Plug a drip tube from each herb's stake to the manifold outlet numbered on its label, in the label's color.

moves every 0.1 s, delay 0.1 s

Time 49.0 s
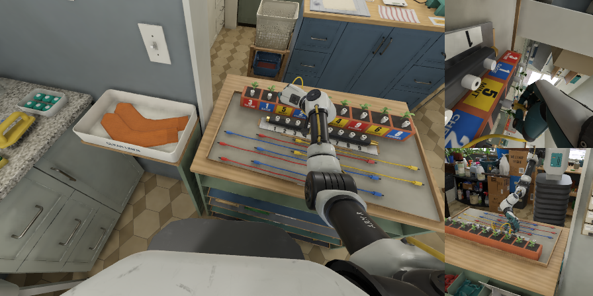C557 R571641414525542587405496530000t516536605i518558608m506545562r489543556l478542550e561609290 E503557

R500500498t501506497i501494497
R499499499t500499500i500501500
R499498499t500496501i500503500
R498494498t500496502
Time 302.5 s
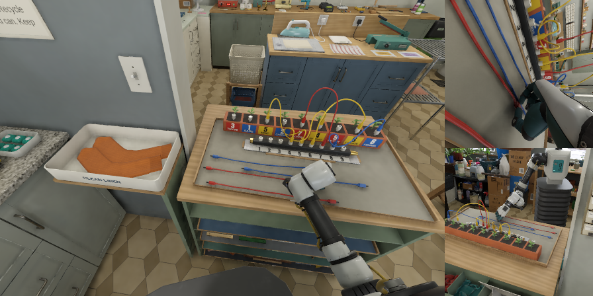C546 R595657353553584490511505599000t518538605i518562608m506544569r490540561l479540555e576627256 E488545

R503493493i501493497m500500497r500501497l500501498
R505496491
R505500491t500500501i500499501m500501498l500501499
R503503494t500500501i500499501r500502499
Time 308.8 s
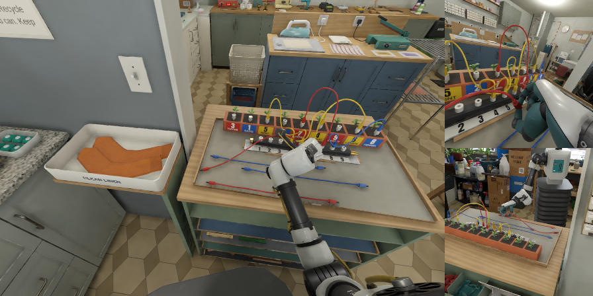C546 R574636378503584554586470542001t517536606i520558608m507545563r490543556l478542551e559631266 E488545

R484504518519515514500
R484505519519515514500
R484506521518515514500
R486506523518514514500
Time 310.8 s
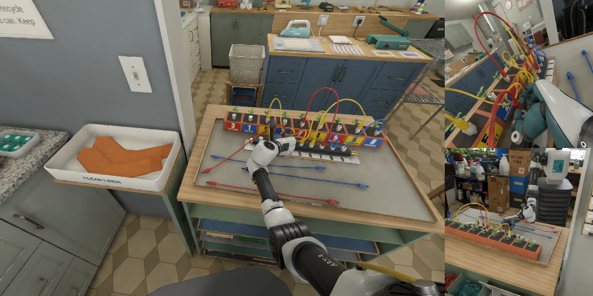C546 R565643406507547588600501492001t518535606i519558608m507545563r490543556l478542551e540623287 E488545

hold
hold
hold
hold
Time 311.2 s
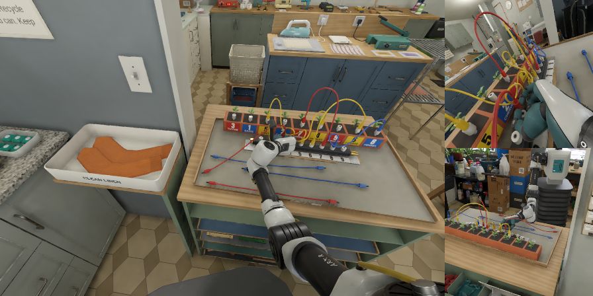C546 R565643406507547588600501492001t518535606i519558608m507545563r490543556l478542551e540623287 E488545

hold
R499501498496500499500
R498504498493500499500
R499504499495500499500t502511494i501490495
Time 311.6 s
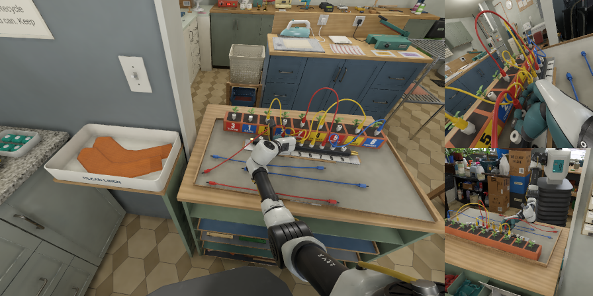C546 R565644406508550586600499492001t518535606i519558608m507545563r490543556l478542551e540623288 E488545

R500503499t502513492i501488493
R500502500t502515491i502486492
R500502500i503487493
R499502500t501511494i502491495m500501499l500500499
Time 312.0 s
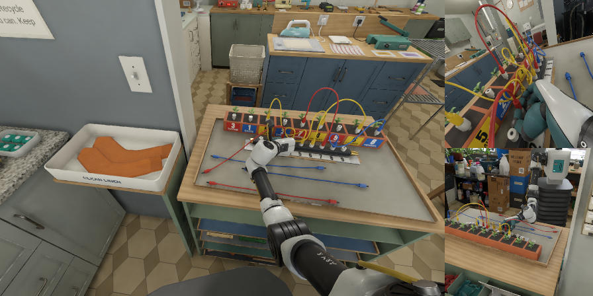C546 R565646406508553585600498491000t518536605i518557607m507545563r490543556l478542551e540622288 E488545

R499504500t501513493i502489494m500501500
Rt502515491i503487492
R500503500499500501500t502517489i503485491l501500500
Rt502519488i504483490
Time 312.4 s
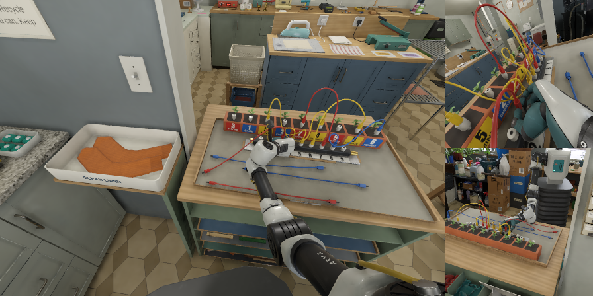C546 R565647406508552585600498491001t519536605i519557607m507546562r490543556l478542550e540622289 E488545

Rt502521487i504482489
hold
hold
R499504500
R499506500
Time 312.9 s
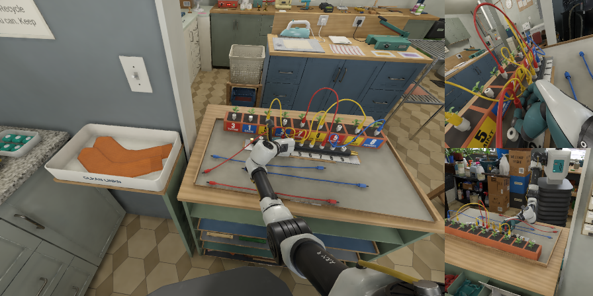C546 R566647406509553585600499491000t519536605i519557607m507546562r490543556l478542550e540622289 E488545

R499508501
R499510501
hold
R499509501
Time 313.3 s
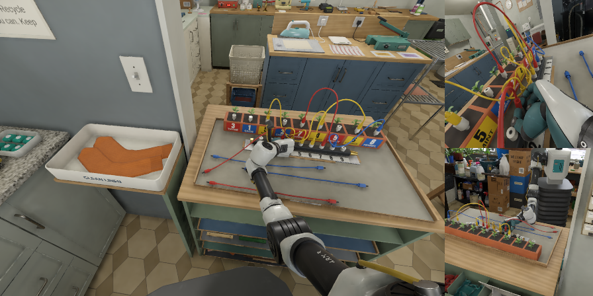C546 R566648407509552585600498490000t520537604i519557607m507546562r490543556l478542550e540622290 E488545

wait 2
R499505501t500513493i502487494
R499502501t500503499i501496499
R499499502t500499500i499501500
R500496503t500497500i497503500
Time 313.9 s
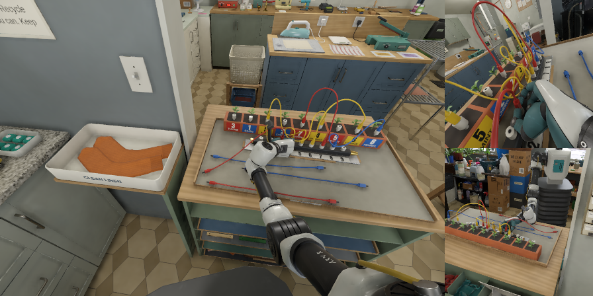C546 R565648406509553584599499490001t520536605i522557607m507546562r490543556l478542550e540622290 E488545

R500492501503499500500
R500486499506499499500t500499499i499502500
R501480498507499499500t500500499
R501480497507499500500i499502500
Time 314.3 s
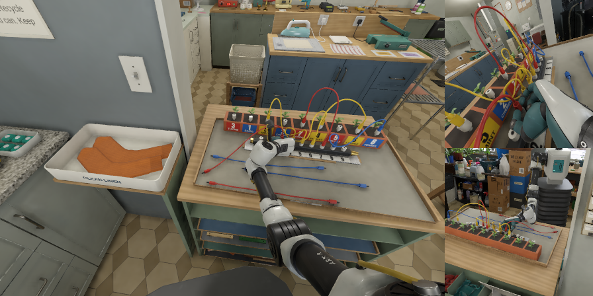C546 R565645406509550586600498490005t520533606i519559607m507546562r490543556l478542550e540623288 E488545

R500487497t501500499i500501500
hold
Rt499500500i500501500m500499505r500499502l500500503
Rt498499502i500501501m500498507r500498506l500499503
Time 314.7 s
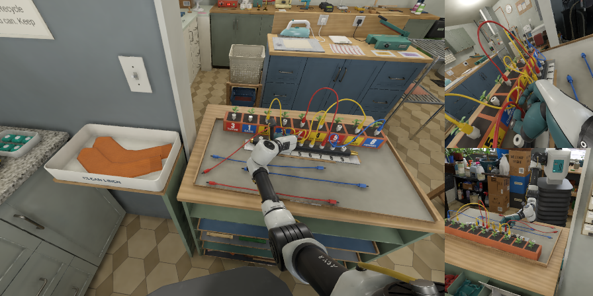C546 R566640406509544589600499491006t520533604i518561607m507546562r490543556l478542550e540624287 E488545

Rm500498507r500498504l501498506
Rt498504502i500496501m499499508r500498508l501498507
hold
Ri500495500
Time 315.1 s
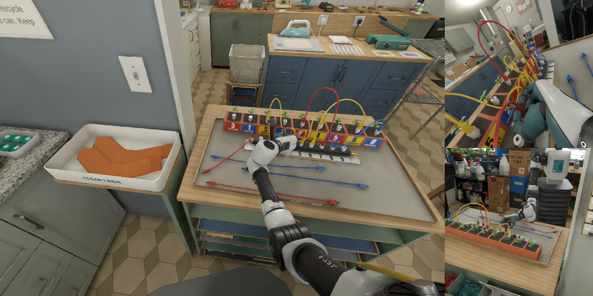C546 R566640406508544589600499491005t518533606i518561608m506543571r490541562l479540556e541624286 E488545

Rt500502500i501495500
Ri501495500
Rt500500499
Rt500504497i501494497m500500499r500500499l500500499
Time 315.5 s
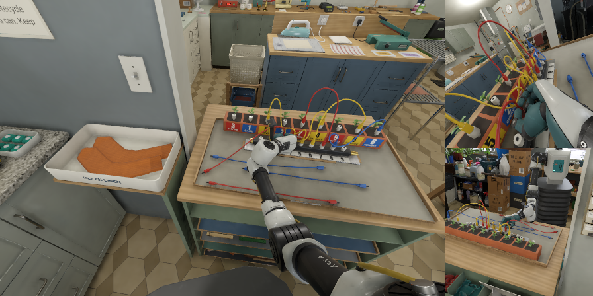C546 R566640406508544589600499491000t518536607i519556608m506543574r490540566l479539559e541624287 E488545

Rt501510494i502490493m501500497r500500497l500500497
Rt500507496i501493495l501500497
R499501500i500493496m500500497r500500497
R499504501t500507497m500500497r500500497l501501498
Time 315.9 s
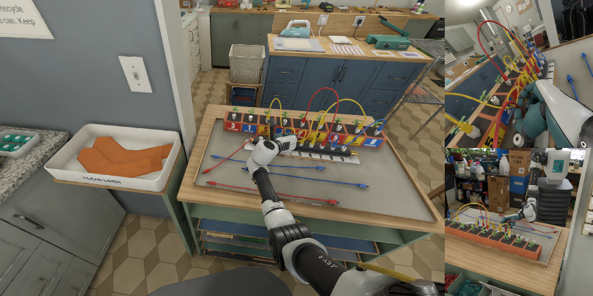C546 R566640406508544589600499491000t518536606i521554608m507543572r490540563l479540557e541624286 E488545

R500508501t501508497i501493496m500500497l500500498
R500510500500500500500t501509496i502491495m500500497r500500497l500500498
R500513499t501511495i502490494m500500497r500501497l500500498
R500515498t500512494i502489493m500500497l500501498
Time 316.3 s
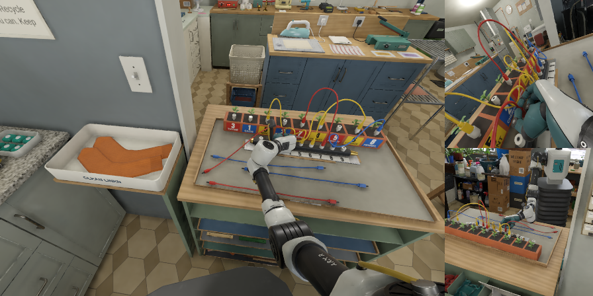C546 R566641407509543590600499491000t518536605i519554608m507543569r490540561l479540555e541623288 E488545

R500517498t499513493i501487492m500500497r500501498l500501498
R500520498t500514492i502486491m500500497r500501498l500501498
Rm500501498
Rr500501499l500501499
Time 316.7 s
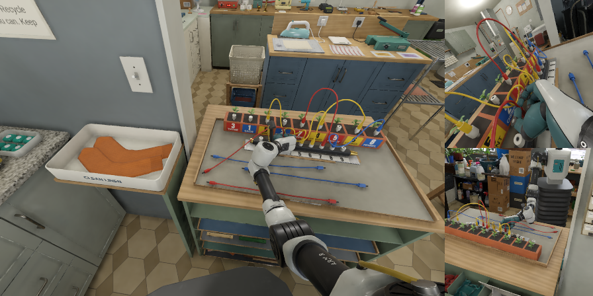C546 R566642408509542590600499491000t520537605i520554607m507543565r490541558l478541552e541623289 E488545

R499512498m500501499r500501499
R498507497
R498504497
R498501498
